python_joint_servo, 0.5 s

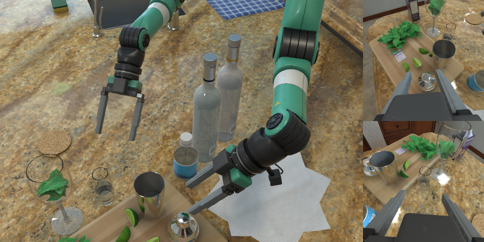R joints -21 9 85 6 -46 -8, 457 -8 155, 66 33 -67, 44 -90 0, 80. L joints 27 29 65 -141 81 107, 485 275 186, 47 -46 -75, -70 -71 0, 52. Torso joints 556. Base. Camera 822 541 845, -52 -47 -71, -67 75 0
right.servo_j([-0.361, 0.156, 1.480, 0.101, -0.810, -0.135])
right.gripper.move(0.080)
left.servo_j([0.469, 0.513, 1.133, -2.454, 1.414, 1.869])
left.gripper.move(0.052)
torso.move(0.556)
base.move(0.000, 0.000, 0.000)

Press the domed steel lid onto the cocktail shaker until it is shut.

right.servo_j([-0.361, 0.156, 1.490, 0.100, -0.820, -0.133])
left.servo_j([0.469, 0.511, 1.148, -2.456, 1.424, 1.878])
torso.move(0.504)
